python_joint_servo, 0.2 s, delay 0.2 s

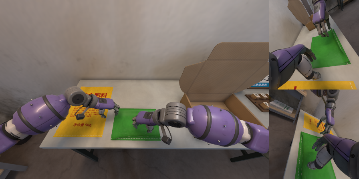R joints 59 49 -73 127 45 -55 12, 337 -41 889, 0 0 -100, 45 89 0, 50, tips 15 14 125, 24 79 125, 6 79 125, -10 40 66. L joints 49 52 -48 110 73 -58 -28, 415 140 887, 0 0 -100, -38 92 0, 49, tips 15 -14 125, 24 -78 125, 7 -79 125, -10 -40 66. Torso joints 490. Base. Head 0 46. Camera 134 0 1384, 70 0 -72, 0 -100 0
right.servo_j([1.028, 0.854, -1.272, 2.218, 0.791, -0.957, 0.205])
right.gripper.move(0.050)
right.move_thumb(0.015, 0.014, 0.125)
right.move_index(0.024, 0.079, 0.125)
right.move_middle(0.006, 0.079, 0.125)
right.move_ring(-0.010, 0.040, 0.066)
left.servo_j([0.853, 0.907, -0.842, 1.912, 1.269, -1.012, -0.487])
left.gripper.move(0.049)
left.move_thumb(0.015, -0.014, 0.125)
left.move_index(0.024, -0.078, 0.125)
left.move_middle(0.007, -0.079, 0.125)
left.move_ring(-0.010, -0.040, 0.066)
torso.move(0.490)
base.move(0.000, 0.000, 0.000)
head.move(-0.001, 0.802)

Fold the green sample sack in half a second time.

right.servo_j([1.116, 0.597, -1.355, 2.014, 0.930, -0.958, -0.038])
right.move_index(0.024, 0.078, 0.126)
left.servo_j([0.947, 0.781, -0.885, 1.710, 1.428, -1.112, -0.829])
left.move_thumb(0.015, -0.014, 0.124)
